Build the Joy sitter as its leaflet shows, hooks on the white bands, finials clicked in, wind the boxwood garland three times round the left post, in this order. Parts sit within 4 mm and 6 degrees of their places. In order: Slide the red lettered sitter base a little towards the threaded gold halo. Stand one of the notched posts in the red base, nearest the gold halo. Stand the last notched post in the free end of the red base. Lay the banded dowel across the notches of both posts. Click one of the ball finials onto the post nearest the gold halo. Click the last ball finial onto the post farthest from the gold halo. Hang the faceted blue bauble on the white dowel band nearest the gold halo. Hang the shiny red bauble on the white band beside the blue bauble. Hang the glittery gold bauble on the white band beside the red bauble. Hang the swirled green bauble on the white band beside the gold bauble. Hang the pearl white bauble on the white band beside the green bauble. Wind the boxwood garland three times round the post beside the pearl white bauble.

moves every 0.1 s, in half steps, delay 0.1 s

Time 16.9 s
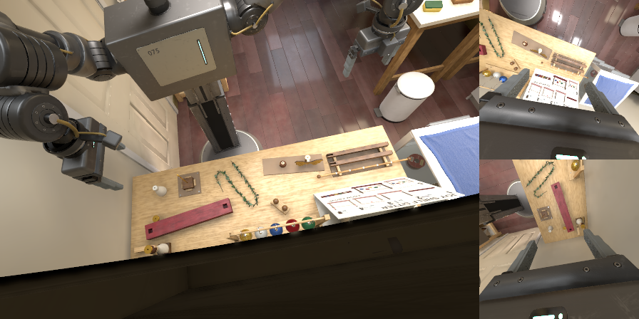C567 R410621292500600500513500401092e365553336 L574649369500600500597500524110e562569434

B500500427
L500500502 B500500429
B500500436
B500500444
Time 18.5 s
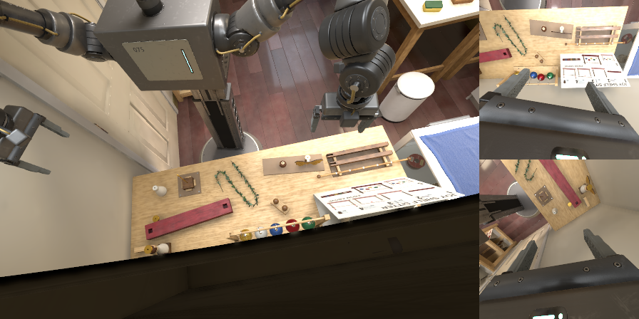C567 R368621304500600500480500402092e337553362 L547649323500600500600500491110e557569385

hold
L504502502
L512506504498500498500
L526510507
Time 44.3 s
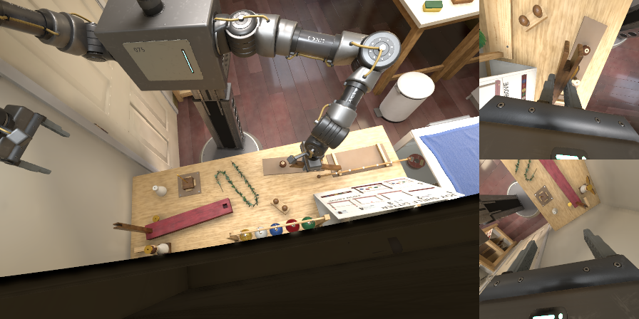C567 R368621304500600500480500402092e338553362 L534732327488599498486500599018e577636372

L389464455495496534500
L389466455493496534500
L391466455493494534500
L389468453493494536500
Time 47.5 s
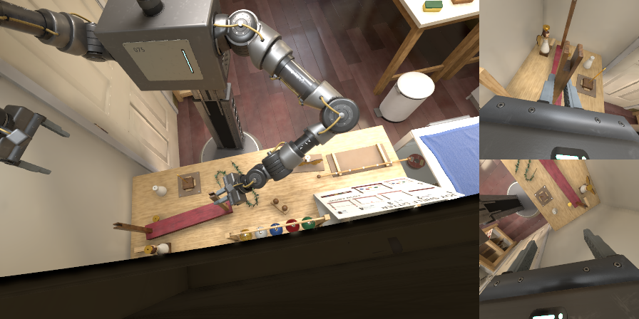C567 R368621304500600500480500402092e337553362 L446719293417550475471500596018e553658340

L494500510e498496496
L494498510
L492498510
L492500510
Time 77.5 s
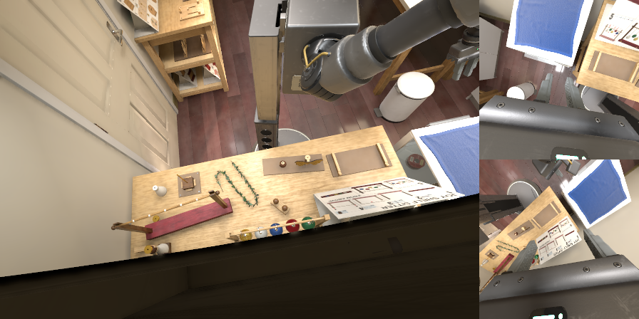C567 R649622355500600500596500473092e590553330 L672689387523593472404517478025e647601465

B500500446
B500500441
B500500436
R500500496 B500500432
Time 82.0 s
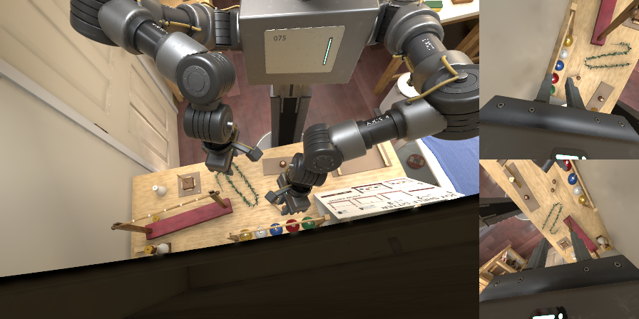C567 R477651301504600500477500403044e430568347 L509689278473593475472518594025e584601307

R508612510500514484500e451574469
R510616508498512484500e459580467
R516614506498512486500e467580465
R520612506498514486500e477582465
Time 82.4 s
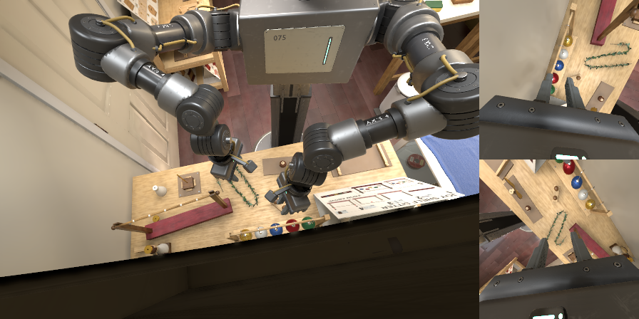C567 R478674304515599498468503405044e420583340 L509689278473593475472518594025e584601307

R524610503498514486500e487582466
R528610503496514488500
R532608499494514490500
R536608499494516490500
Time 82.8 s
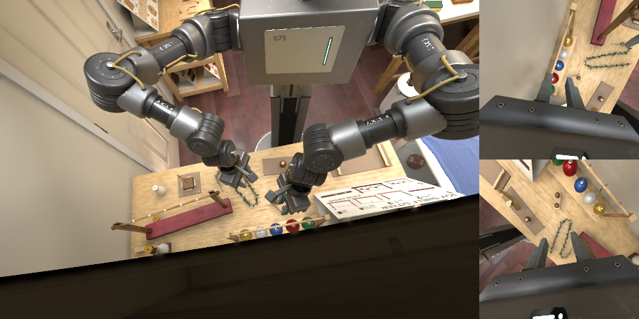C567 R482697304524597495460505409044e417600333 L509689278473593475472518594025e584601307

R540606495494516490500
R542606495492516492500
R544604493492514494500e531590471
R546604491492514494500e537590473
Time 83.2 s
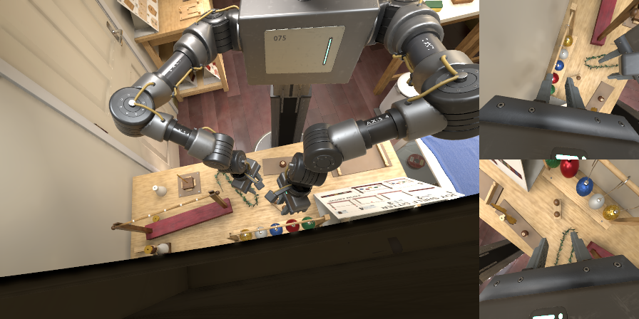C567 R490719304529595489450505413044e420619326 L509689278473593475472518594025e584601307

R548604489490514494500e541594479
R548604489488516494500e542598485
R548604489488516494500
R546598487490514494500
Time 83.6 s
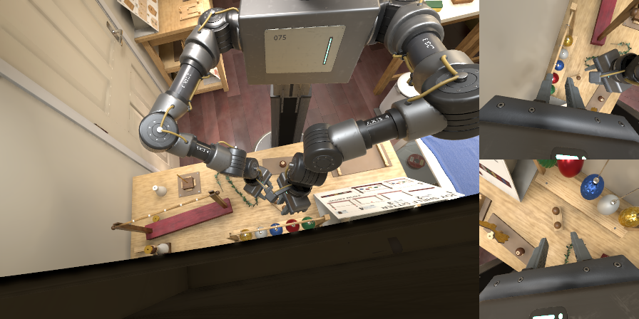C567 R500740302531593480441502419044e428638321 L509689278473593475472518594025e584601307

R536588491492508496500
R526570493496504498500e518580514
R512540496e504554514
hold
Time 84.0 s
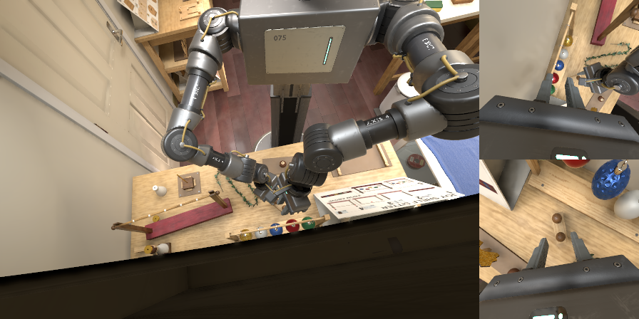C567 R507758300532591473436500423044e434656322 L509689278473593475472518594025e584601307

hold
R500498500
hold
R500512500
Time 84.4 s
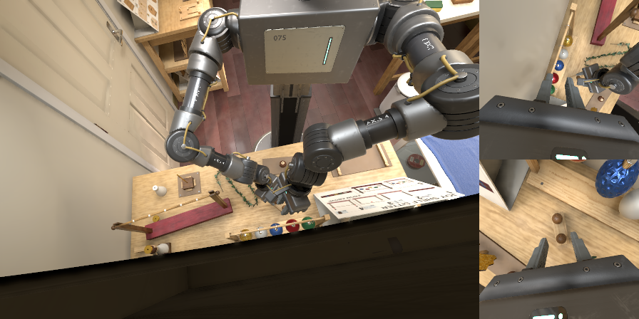C567 R508760300533591473436500423044e434659323 L509689278473593475472518594025e584601307

R500532500
R500546500
R500550500
R500544500
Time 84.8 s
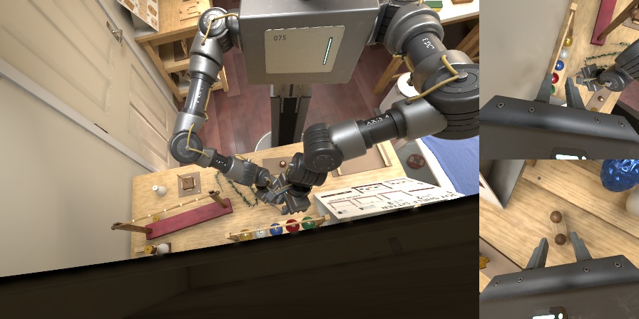C567 R508766300533591473436500423044e435663324 L509689278473593475472518594025e584601307

R500540500
R500528500
hold
hold
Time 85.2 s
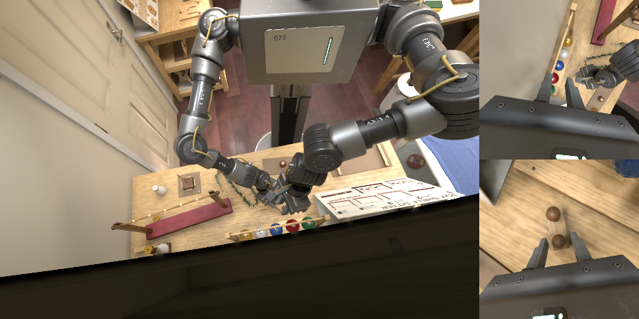C567 R508773299533591473436500423044e437669326 L509689278473593475472518594025e584601307

hold
R500500500500500500460
R500500500500500500460
R500500500500500500460
R500500502500500500473
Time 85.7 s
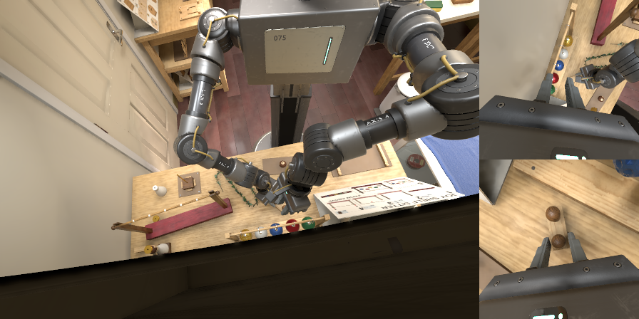C567 R508774299533591473436500423027e437669326 L509689278473593475472518594025e584601307

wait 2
R500500500
hold
R500494500
R500470500
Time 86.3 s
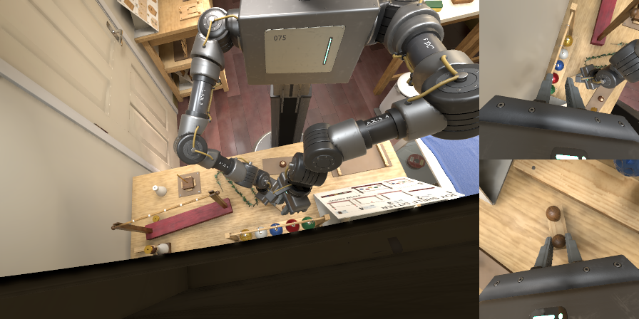C567 R508774300533591473436500423024e437669326 L509689278473593475472518594025e584601307

R498442498
R492416492500502500500
R482402488500506502500e472422483
R465398477498516504500e468418487
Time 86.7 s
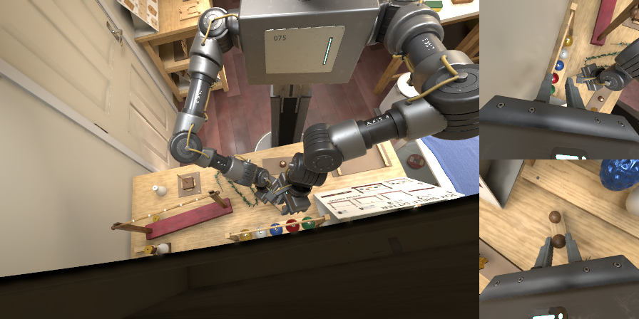C567 R507763299533591473436500424024e434662324 L509689278473593475472518594025e584601307

R449400469496526504500e466418493
R435406462496532504500e460424501
R427412460496534504500
R421420460498534504500
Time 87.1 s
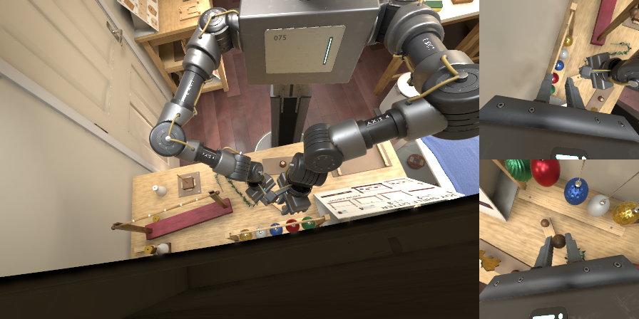C567 R498743294526591466424497435024e427646323 L509689278473593475472518594025e584601307

R415426462496534504500
R411430462496534502500
R409432464496532502500
R405434466496532502500
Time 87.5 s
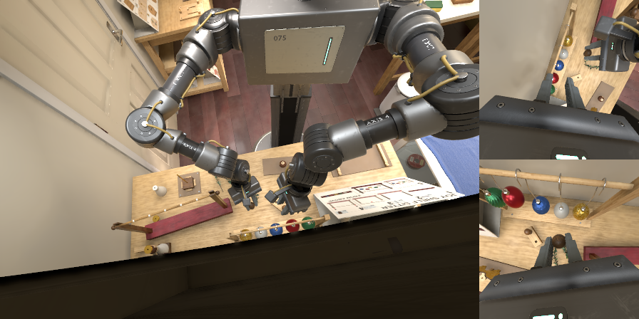C567 R480728286515590459411494454024e417634326 L509689278473593475472518594025e584601307

R401438468496532502500e455448533
R401442470498532500500
R399442470498532498500
R399446472498530498500
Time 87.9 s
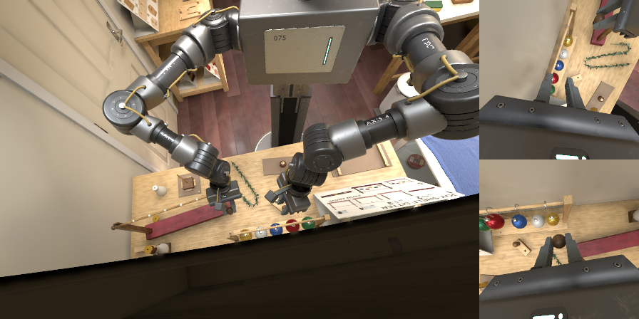C567 R461715279505589454403493475024e407624333 L509689278473593475472518594025e584601307

R395448473498528498500
R395450477498528498500
R393450477500528498500
R394454479500528498500e471476537
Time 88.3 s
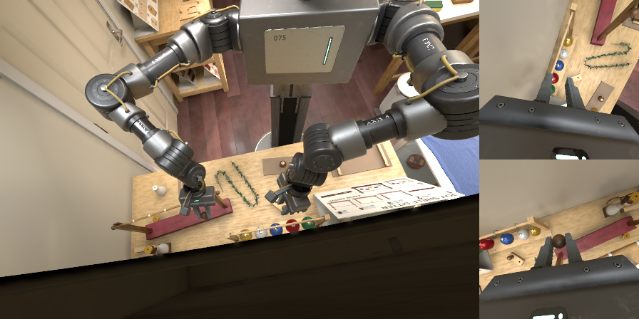C567 R440704274498588453400495496024e398619343 L509689278473593475472518594025e584601307

R392458481500528498500e473476537
R392460483500526496500
R390460485502526496500
R386464487502526496500
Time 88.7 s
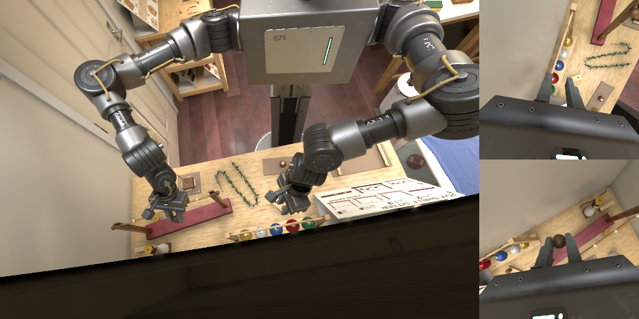C567 R418695270491589455401497515024e392615350 L509689278473593475472518594025e584601307

R386466489502526498500
R386470491502524498500
R386474493504524498500
R384480495502524498500
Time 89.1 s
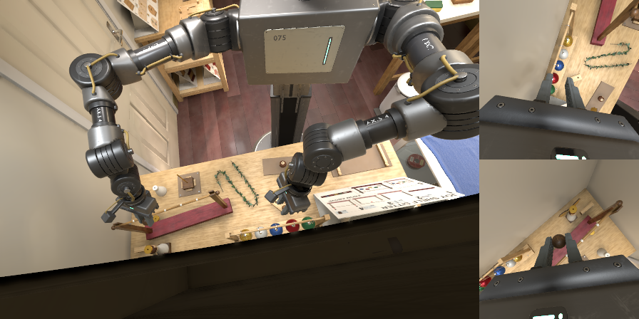C567 R395688268486590458405500532024e389613354 L509689278473593475472518594025e584601307

R384486497502522498500e504496496
R384498499502514500500e506502492
R388510499500508500500e508512482
R402538502
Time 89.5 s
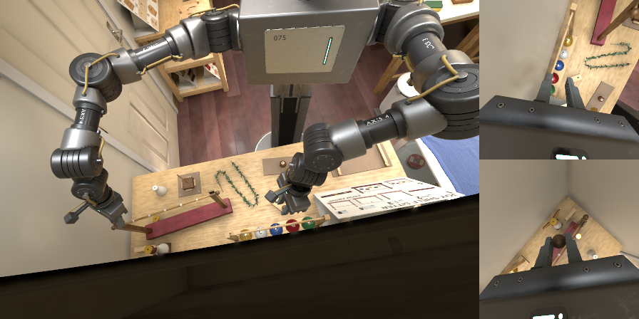C567 R371686267482591462411501545024e390613354 L509689278473593475472518594025e584601307

R426558502
R456564501
R482556500
R500532500
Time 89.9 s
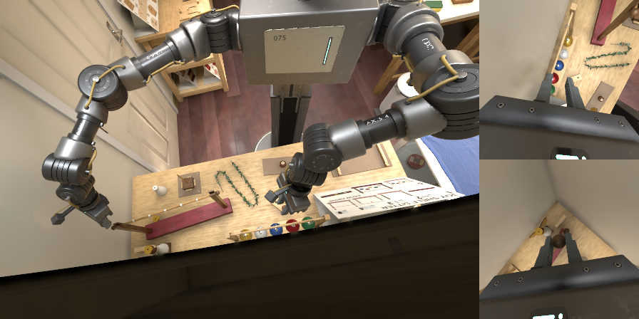C567 R355695268482591462411501546024e391620350 L509689278473593475472518594025e584601307

hold
hold
hold
hold
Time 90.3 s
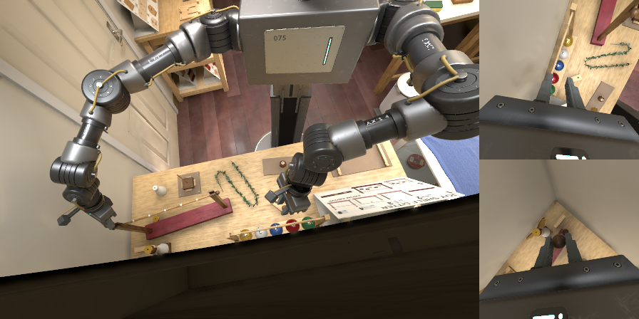C567 R355700267481591462411501546024e391623350 L509689278473593475472518594025e584601307

hold
R502502500
R504502500
R504504502
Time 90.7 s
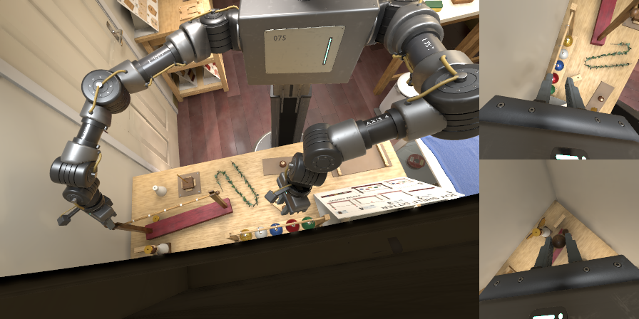C567 R355700267481591462411501546024e391623350 L509689278473593475472518594025e584601307

R502504502
R500504500
R500504500
R500504500
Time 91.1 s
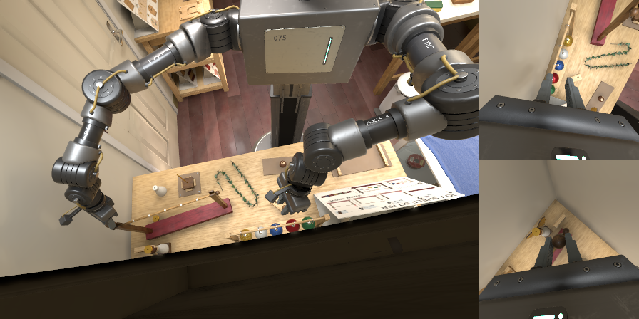C567 R355701268481591462411501546024e391623350 L509689278473593475472518594025e584601307

hold
R500502500
R502504500
R502506500
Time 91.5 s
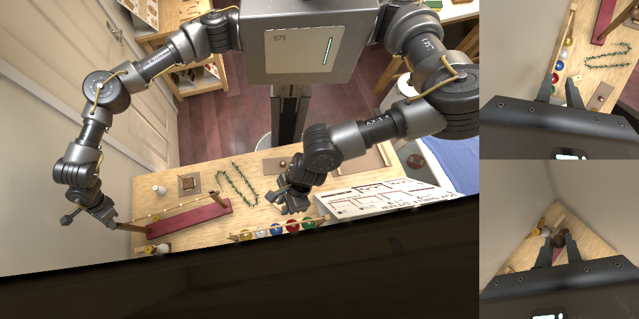C567 R355701268481591462411501546024e391624350 L509689278473593475472518594025e584601307

hold
hold
hold
R500502502
R500508502
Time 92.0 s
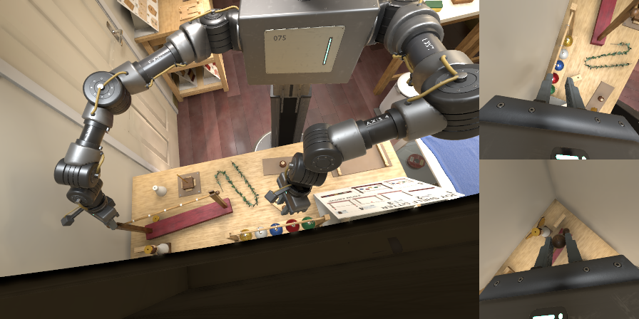C567 R356702267481591462411501546024e391624350 L509689278473593475472518594025e584601307

R500512500
R500512500
R500512500
R500516502
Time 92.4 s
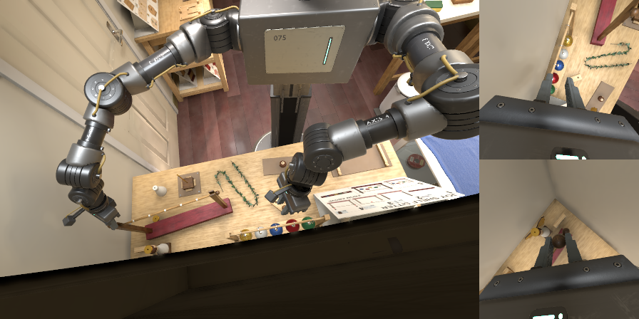C567 R355704267481591462411501546024e391625350 L509689278473593475472518594025e584601307

R500520500502500500500
R498524500
R496528500
R496530500
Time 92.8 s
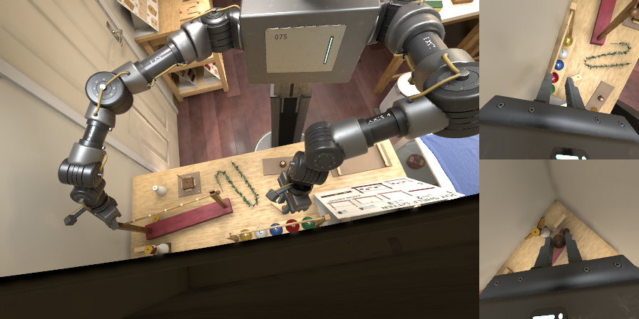C567 R356704267480590461411501546024e391626350 L510689279473593474472518594025e584601307

R496532502
hold
hold
hold
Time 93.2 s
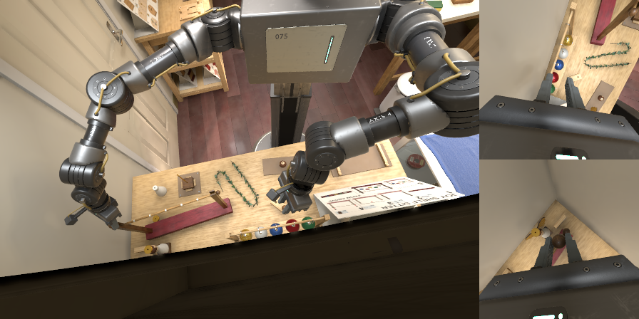C567 R356704267480590461411501546024e391626350 L510689279473593474472518594025e584601307

R494508494500500500500
hold
R494508494
hold
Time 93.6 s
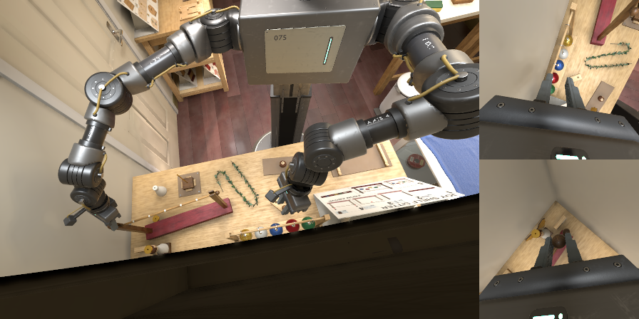C567 R355704266480590460411501546024e390626351 L509689278473593475472518594025e584601307

hold
hold
hold
R498502498500500500500
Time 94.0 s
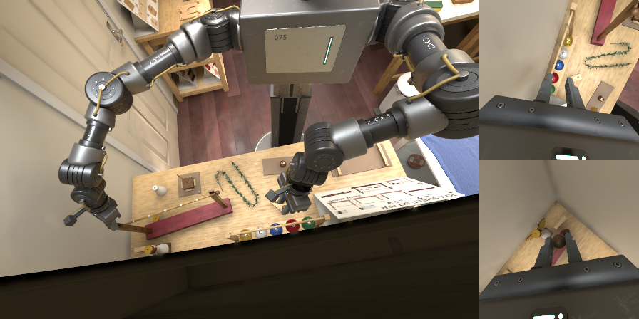C567 R356704267480589460411501546024e390626351 L510689278473593474472518594025e584601307

hold
hold
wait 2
R500500500
hold
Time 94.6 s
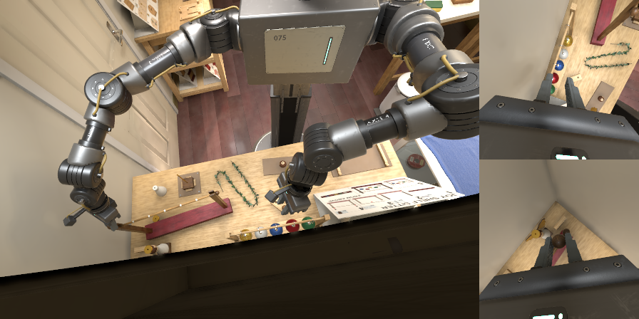C567 R355704266480589460411501546024e390626351 L509689278473593475472518594025e584601307

hold
hold
R500500500500500500520
hold
hold
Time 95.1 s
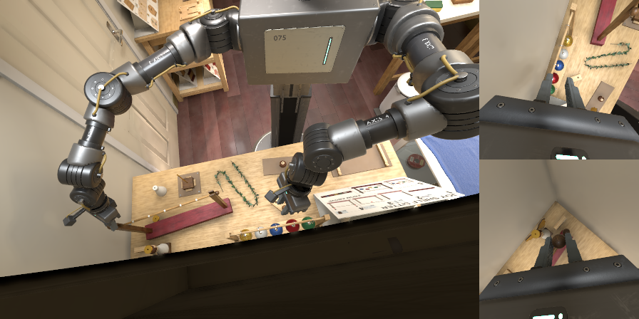C567 R355704267480589460411501546024e390626351 L509689278473593475472518594025e584601307

hold
hold
hold
hold
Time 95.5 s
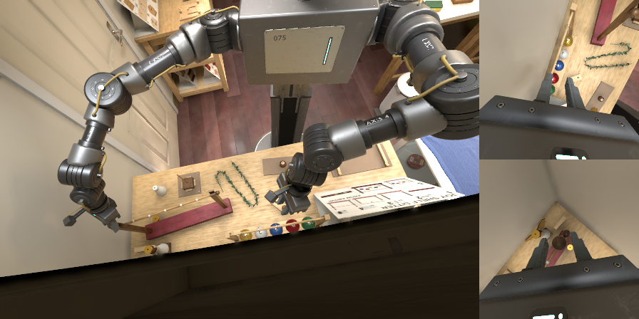C567 R355704266480589460411501546044e390626351 L509689278473593475472518594025e584601307

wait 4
R504494508504500498500
R506488516506500498500
R508476518
R506466514
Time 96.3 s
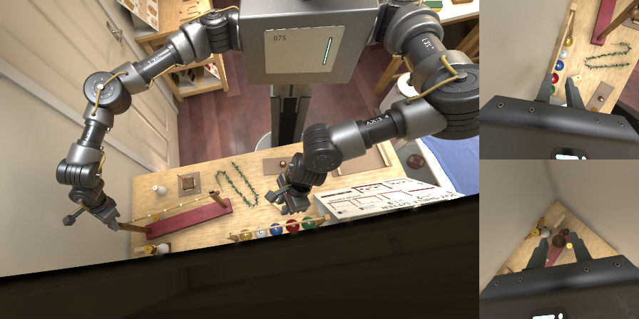C567 R356703268481590462411500546044e390625351 L509689278473593475472518594025e584601307

R504468508
hold
hold
hold
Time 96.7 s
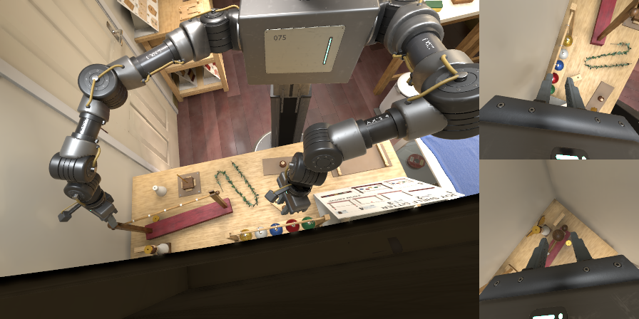C567 R356698270481591462411500546044e388621353 L509689278473593475472518594025e584601307

hold
R520472506 L500484500502490504500
R542448513500498500500 L500468502506480510500
R574448516500496500500 L500454502508472512500
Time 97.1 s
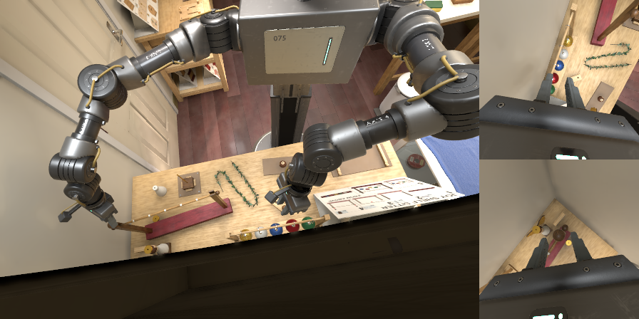C567 R357697270481591463411500546044e388620354 L509688278473593475469517594025e584600307

R598470514502494500500 L502448502508468514500
R612490511502490500500 L500444500508466514500
R612506509502490498500 L500448498510468514500
R612518509502490498500e504494496 L498458498510472512500
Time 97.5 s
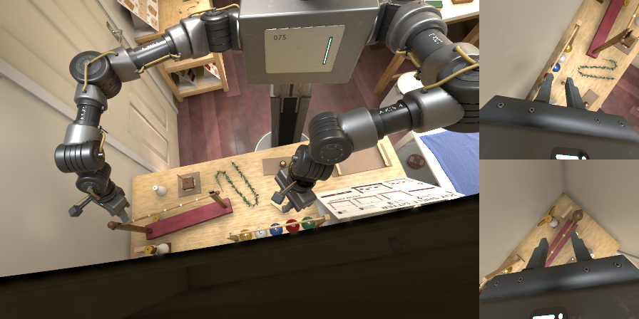C567 R375689273482591462410500543044e386616359 L509678278470592473449508586025e588597308

R612522507502488498500 L498468498506478510500
R612526509500488500500 L500482500504488506500
R612528511500488500500
R608530511502488498500
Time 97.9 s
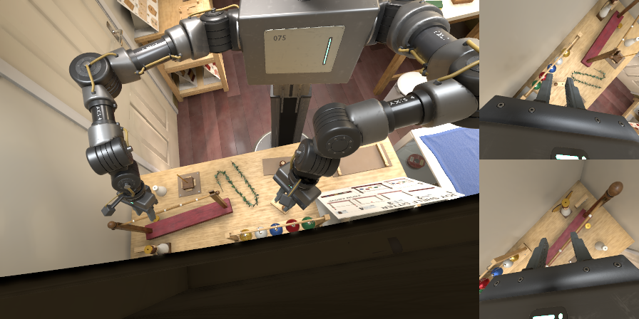C567 R397693274485591461407500536044e387615356 L509671278468591473436500577025e590595309

R608534509502488498500
R606538511500490498500e531506459
R608538511500490500500
R606538513500488500500
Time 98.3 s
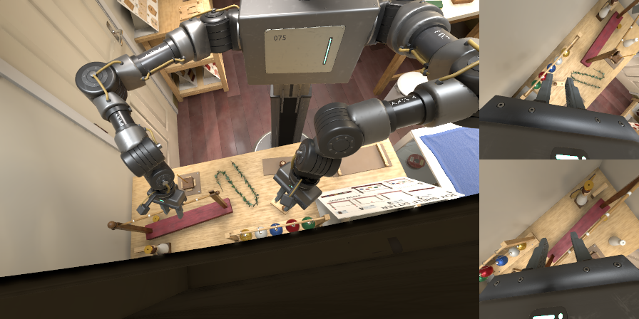C567 R419700276489591461404500528044e392617349 L509671278468591473436500577025e590595309

R606538513502488500500
R604540512500488498500
R604542512500490498500
R602546514500490500500e559524447
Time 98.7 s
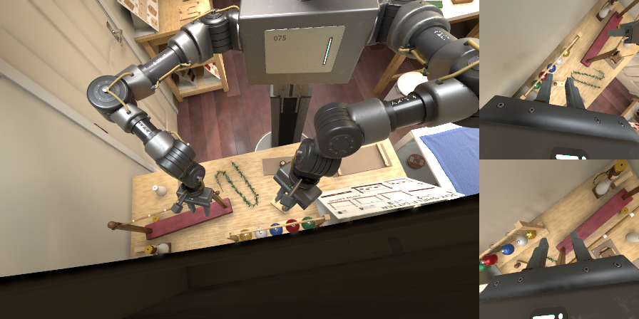C567 R441708278492591460402500521044e401620339 L509671278468591473436500577025e590595309

R602544514500488500500e567520446
R604546514500488500500
R600548514500488500500
R598550516500490500500
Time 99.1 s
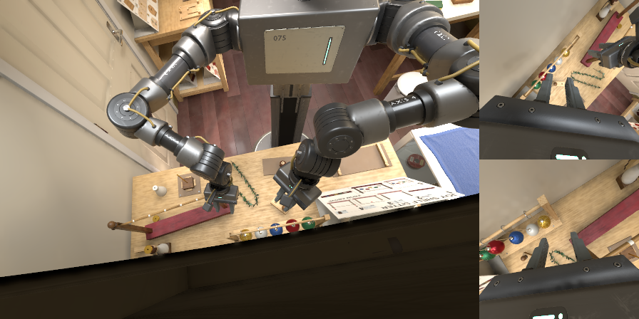C567 R461717281495591460401500513044e414625328 L509671278468591473436500577025e590595309

R600550516500490500500
R600552516500488500500
R598554516498488500500
R594556518498490500500e583548476
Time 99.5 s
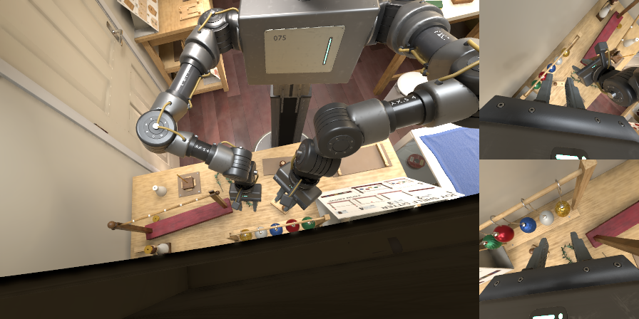C567 R481728284498591460400500505044e430634320 L509671278468591473436500577025e590595309

R594558518498490500500e583548480
R592564518500488500500e580552486
R588568518500488498500e576560496
R582574518498488500500e572560500
